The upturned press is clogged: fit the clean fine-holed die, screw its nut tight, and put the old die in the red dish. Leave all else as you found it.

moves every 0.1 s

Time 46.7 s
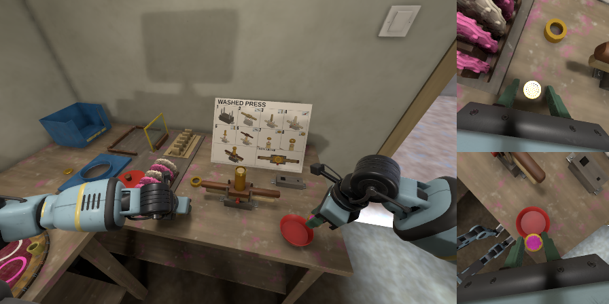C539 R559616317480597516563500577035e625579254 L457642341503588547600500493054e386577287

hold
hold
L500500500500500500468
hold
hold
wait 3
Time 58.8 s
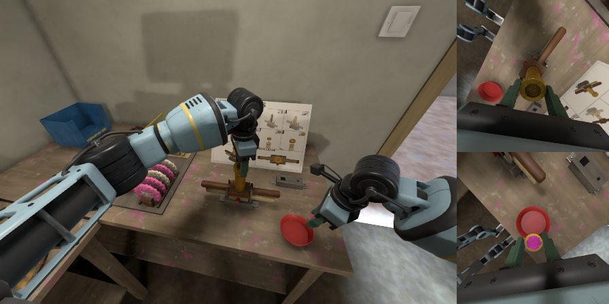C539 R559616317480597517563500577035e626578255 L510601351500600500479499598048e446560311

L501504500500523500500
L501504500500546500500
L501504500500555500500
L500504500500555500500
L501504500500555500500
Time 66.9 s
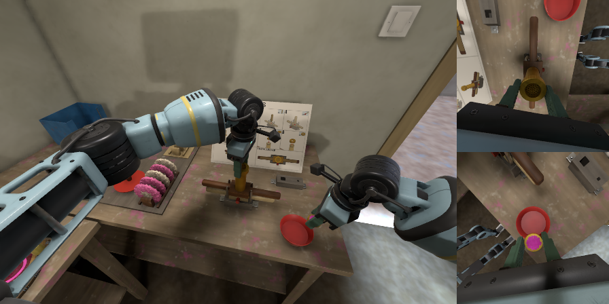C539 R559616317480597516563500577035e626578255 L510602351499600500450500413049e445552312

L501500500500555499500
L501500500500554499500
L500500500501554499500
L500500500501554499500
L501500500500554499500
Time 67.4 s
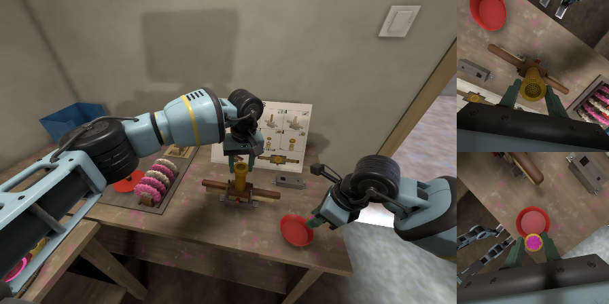C539 R559616317480597516563500577035e625578255 L510602351499600500400499499049e444552312

L501501500500555499500
L501501499500555499500
L501501499500551499500
L500500499500532499500
L500500499
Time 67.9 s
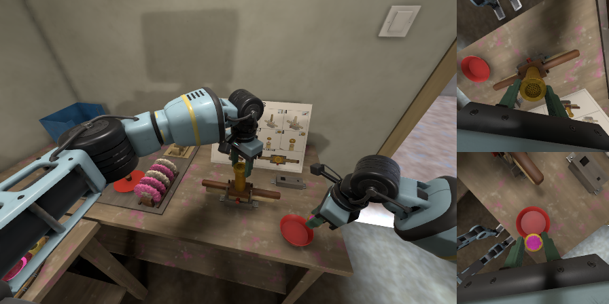C539 R559616317480597516563500577035e625578255 L510602351499600501436499577049e444551312

hold
hold
L500500500499500499510
L500500500499500500508
hold
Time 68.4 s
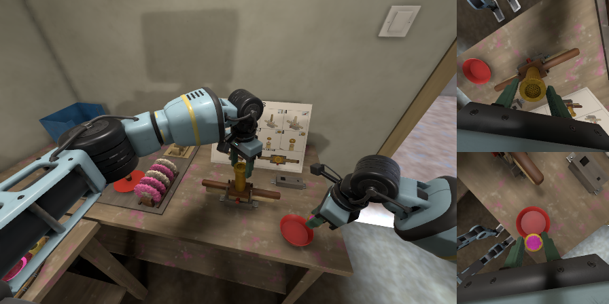C539 R559616317480597516563500577035e625578255 L510602351499600500437500578057e444551312

hold
L500500500500488499500
L500500500500466499500
L500500500500450500500
L500500500499446500500
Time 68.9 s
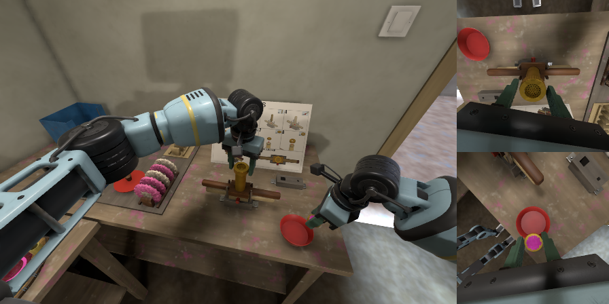C539 R559616317480597517563500577035e625578255 L510602351500600500406500534057e444551312

L500500500499446500500
L500500500500445500500
L500500500500445500500
L500500500500446500500
L500500500499446500500
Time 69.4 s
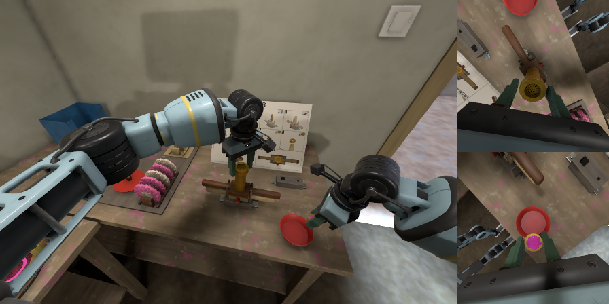C539 R559616317480597516563500577035e625578255 L510602351500600500423500436057e444552312

L500500500499446500500
L500500500500445500500
L500500500500445500500
L500500500500445500500
L500500500500446500500
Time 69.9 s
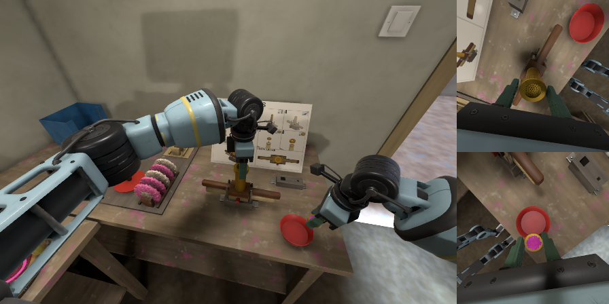C539 R559616317480597516563500577035e625578255 L510602351500600500517500401057e444553312

L500500499500446500500
L500500500499445500500
L500500500499445500500e501507499
L500501500500446500500
L500501500500446500500
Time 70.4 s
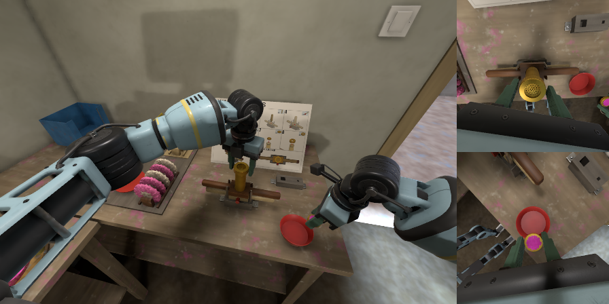C539 R559616317480597516563500577035e625578255 L510602350500600500593500464057e445556312

L500500500500445500500
L500500500500445500500
L500500500499446500500
L500500500499458500500
L500500500500480500500
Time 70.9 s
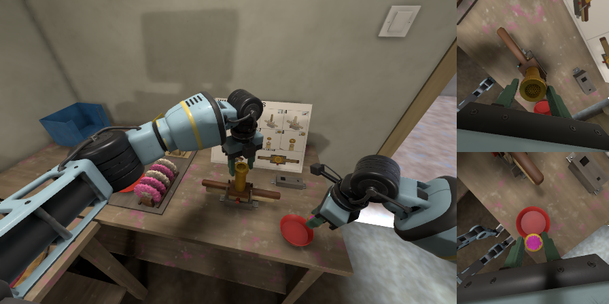C539 R559616317480597516563500577035e625578255 L510602351500600500586500551057e445557311

hold
hold
L500500500500500500478
hold
hold
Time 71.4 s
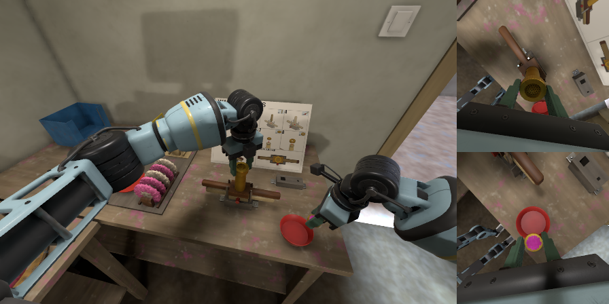C539 R559616317480597516563500577035e625578255 L510602350500600500586500552048e445557311

hold
L500500500500513500500
L500500500500535500500
L500500500501549500500
L500500500501554500500
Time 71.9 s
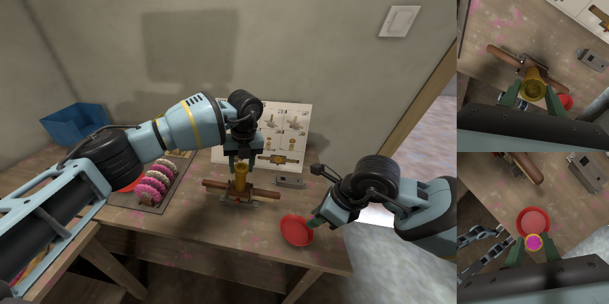C539 R559616317480597516563500577035e625578255 L510602350500600500600500499048e445556312

L500500500501555500500
L500500500500554500500
L500500500500554500500
L500500500501555500500
L500500500501555500500
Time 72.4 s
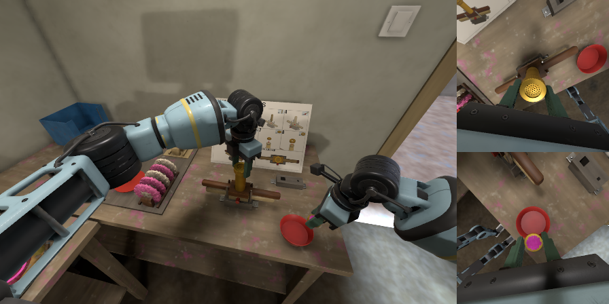C539 R559616317480597516563500577035e625578255 L510602350500600500550500413048e444555312

L500500500500554500500
L500500500500554500500
L501500500501555500500
L501500500501555500500
L500500500501555500500
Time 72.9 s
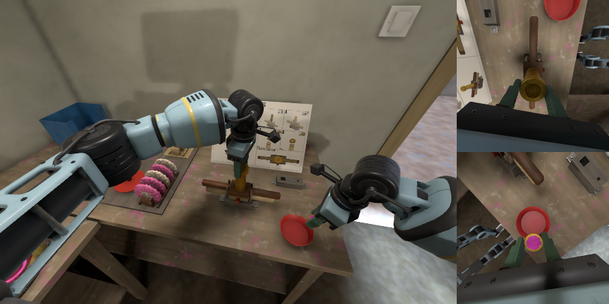C539 R559616317480597516563500577035e626578255 L510602351499600500450499413048e445553312

L500500500501555499500
L501500500500554499500
L501500500500554500500
L501500500501555500500
L500500500501555499500
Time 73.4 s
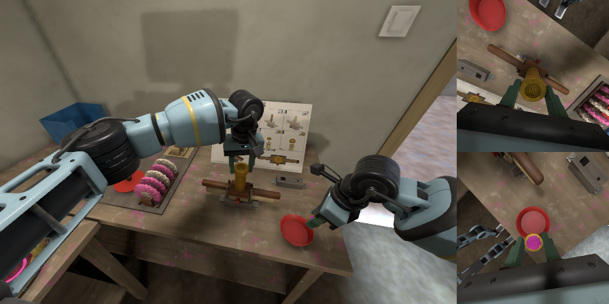C539 R559616317480597516563500577035e625578255 L510602350499600500400499499048e445552312

L500500500500554499500
L501500500500554499500
L501500500500555499500
L501500500500543499500
L501500499500520499500
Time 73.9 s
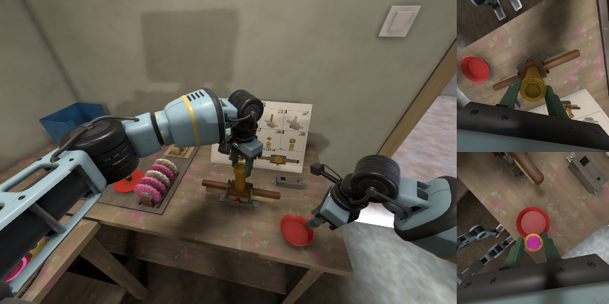C539 R559616317480597516563500577035e625578255 L510602351500600500437499577048e444551312

L500500499
hold
hold
L500500499499500500510
L500500499499500500508
hold
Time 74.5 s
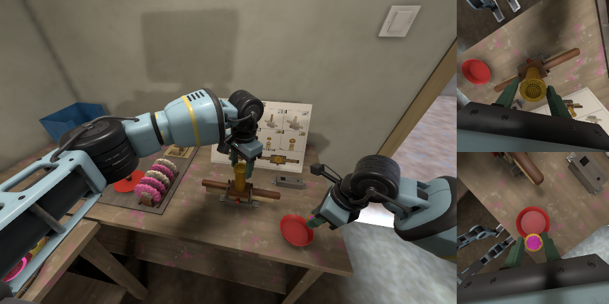C539 R559616317480597516563500577035e625578255 L510602350499600500438499578056e444551312

hold
L500500501500487499500
L500500501500465499500
L500500500500451500500
L500500500499447500500
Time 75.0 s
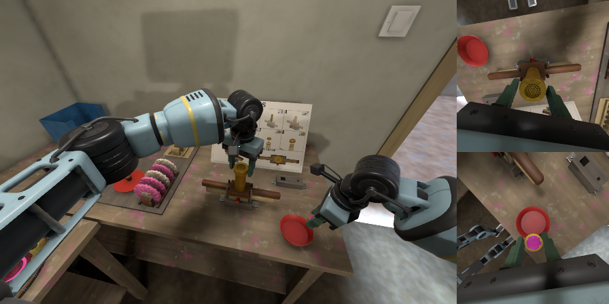C539 R559616317480597516563500577035e625578255 L510603351500600500410500543056e444552312

L500500500499446500500
L500500500500445500500
L500500500500445500500
L500500500499445500500
L500500500499446500500
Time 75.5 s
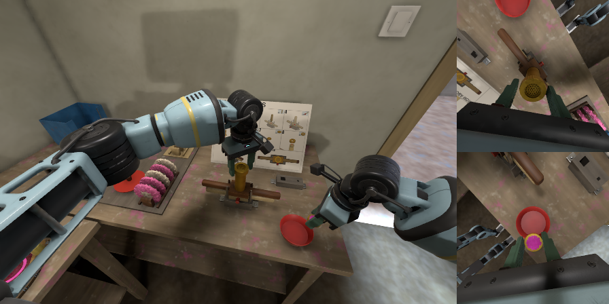C539 R559616317480597516563500577035e625578255 L510602351500600500417500444056e444553312

L500500499500446500500
L500500500500446500500
L500500500500446500500
L500500500500445500500
L500500500500445500500
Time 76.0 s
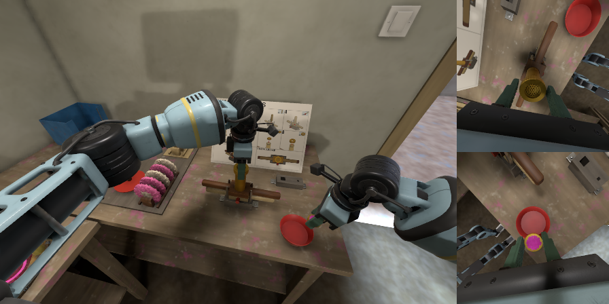C539 R559616317480597516563500577035e625578255 L510602351500600500506500400056e444554312

L500500500499445500500
L500500500499446500500
L500500500500446500500
L500500500500445500500
L500500500500445500500
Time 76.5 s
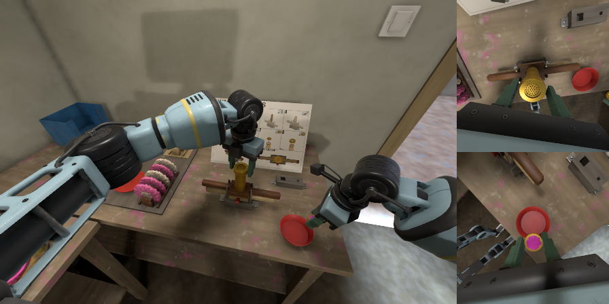C539 R559616317480597516563500577035e625578255 L510602351500600500589500455056e445555312

L500500500500446500500
L500500500500446500500
L500500500499446500500
L500500500499458500500
L500500500500480500500
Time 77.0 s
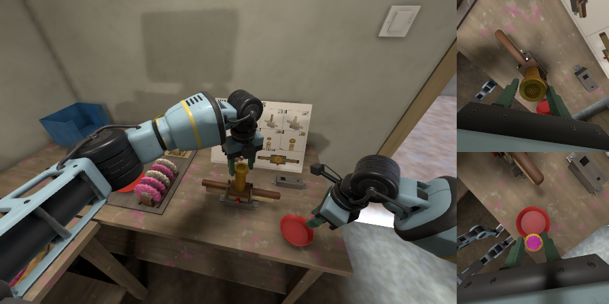C539 R559616317480597516563500577035e625578255 L510602351500600500588500548056e445556312

hold
hold
L500500500500500500478
hold
hold
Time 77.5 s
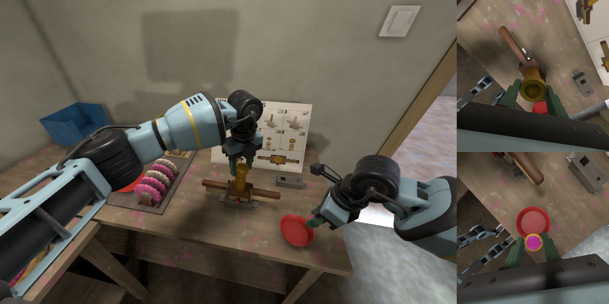C539 R559616317480597516563500577035e625578255 L510602351500600500586500552048e445557312

L500500500
L500500500500513500500
L500500500500535500500
L500500500500549500500
L500500500501553500500
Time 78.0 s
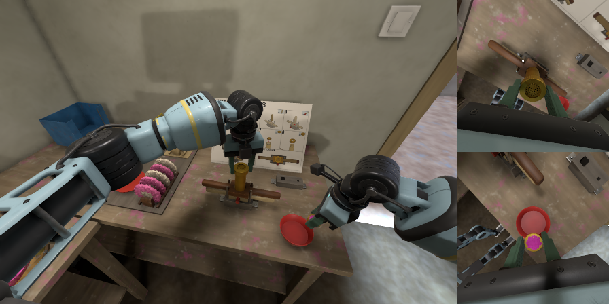C539 R559616317480597516563500577035e625578255 L510602351500600500600500509048e445556312

L500500500501555500500
L500500500501555500500
L500500500501554500500
L500500500501554500500
L500500500501555500500
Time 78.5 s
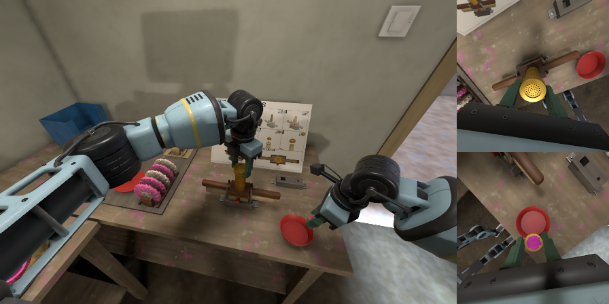C539 R559616317480597517563500577035e625578255 L510603350500600500559500419048e444554312

L500500501501555500500
L501500501501554500500
L501500501501554499500
L500500500501555499500
L500500500501555499500
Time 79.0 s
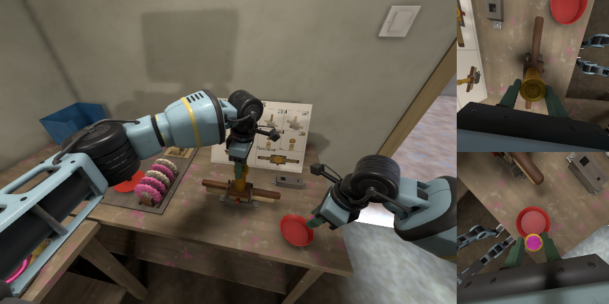C539 R559616317480597516563500577035e625578255 L510603350499600500459500409048e444553312

L501500500501554499500
L501500501500554499500
L501500501500555499500
L501500500501555499500
L501500500501554499500
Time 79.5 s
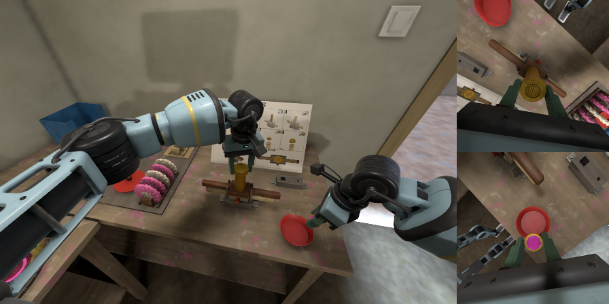C539 R559616317480597516563500577035e625578255 L510603350499600500401499489048e444552312

L501500500500554499500
L501500500500555499500
L501500499500556499500
L501500499500544499500
L501500499500523500500
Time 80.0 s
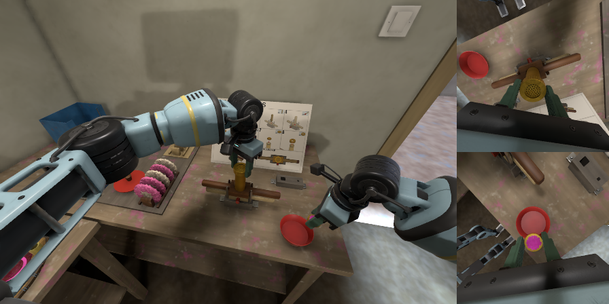C539 R559616317480597516563500577035e626578255 L510603351500600500433500574049e444551312

hold
hold
L501500499500501500512
hold
hold
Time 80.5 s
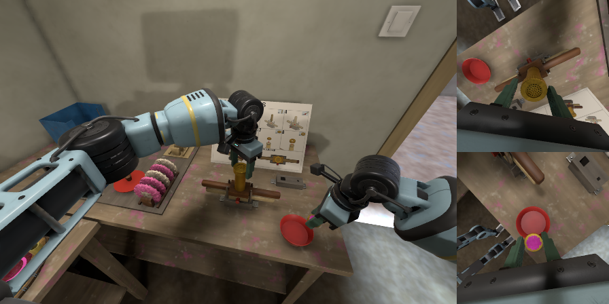C539 R559616317480597516563500577035e625578255 L510603350500600500437500578060e444551312

L499501500
R499501501 L499500500500500500540
R497507503 L499493500500500500540
R493514506 L499485500500500500535
R488524510 L494477501502499499500
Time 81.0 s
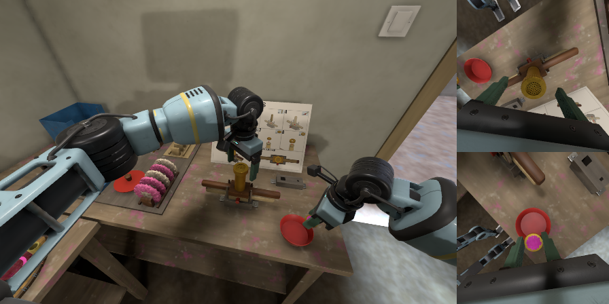C539 R557619318480597516563500577035e624579256 L510600350500600500437500578103e444550312

R486531513 L487472501504497498500
R489527510 L474477502508494497500
R494518505 L463485503513492495500
R498509501 L457490503515491494500
L457490502514491493500
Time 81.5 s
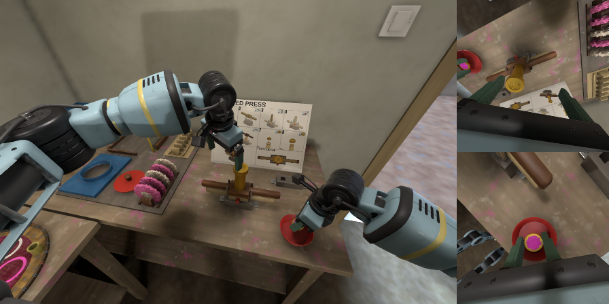C539 R552631322480597516563500577035e619585258 L495589351506598520428490569110e422546310

L458490502514491493500
R500500500 L460491502513492493500
L469493502510494494500
L479495502506496496500
L490498501503498499500
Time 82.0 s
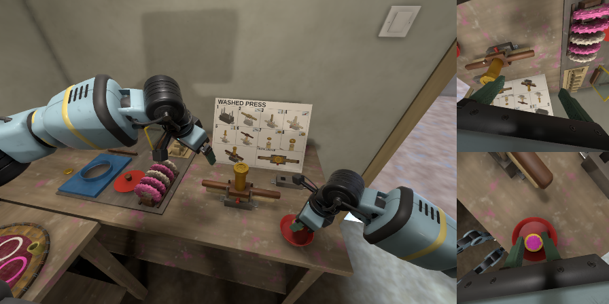C539 R552631322480597517563500577035e619585258 L476585352513590541419486557110e399547302

hold
hold
hold
R500505500
R500511500
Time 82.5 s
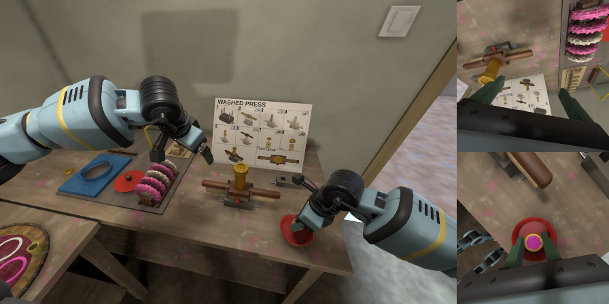C539 R552632323480597517564500577035e619585258 L475585352512590542418485556110e398547302

R501518499
R501522499
R501519500
R500512500
R500506500
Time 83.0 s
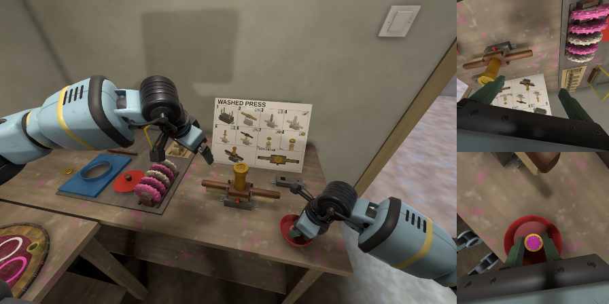C539 R553641322480597516563500577035e618589256 L475585352512590542419485556110e398547302

R500504500
hold
hold
hold
R500503500500500500513
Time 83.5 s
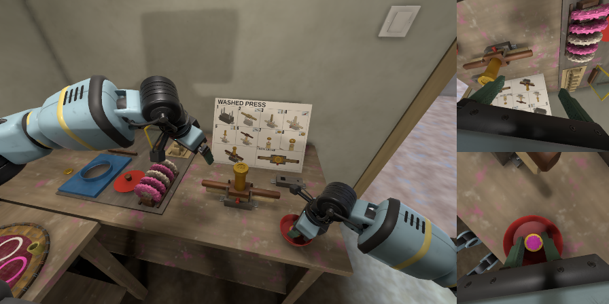C539 R553641323480596517563500577035e618589256 L475585352512590542419485556110e398547302

hold
hold
hold
R500502499
R500495499
R500486499
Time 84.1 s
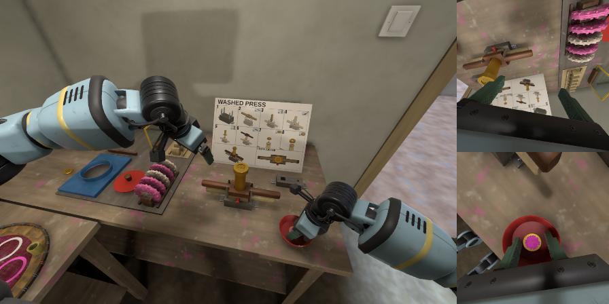C539 R553640322480596517563500577048e618589256 L475585352512590542419485556110e398547302

R500472501
R500463500500500500540
R502459498500500500540
R504458496499500500540
R511459491499500500540
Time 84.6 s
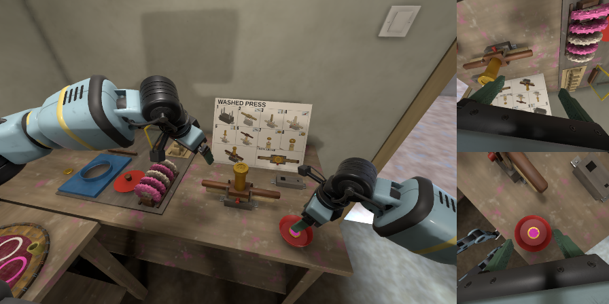C539 R554619321480597517564500577090e621581258 L475585352512590542419485556110e398547302

R516461486500500500528
R515470487
R511480491
R505490496
R501497499
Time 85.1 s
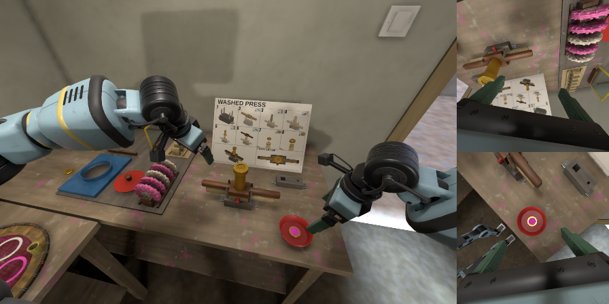C539 R560607316480596517564500577110e627575255 L475585352512590542419485556110e398547302

hold
hold
hold
hold
hold
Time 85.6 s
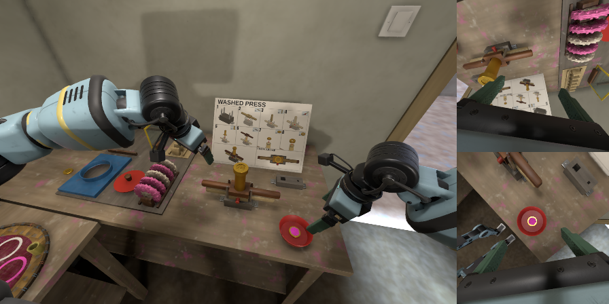C539 R560607316480597517564500577110e627575255 L475585352512590542419485556110e398547302

hold
hold
hold
hold
hold
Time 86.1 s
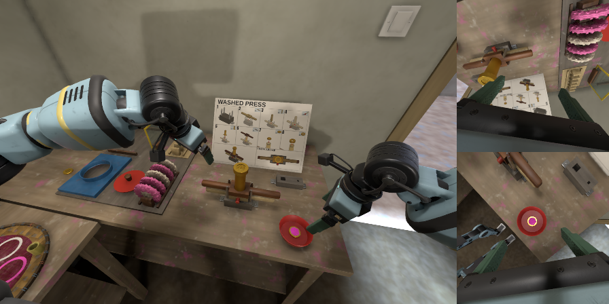C539 R560607316480597517564500577110e627575255 L475585352512590542419485556110e398547302

done
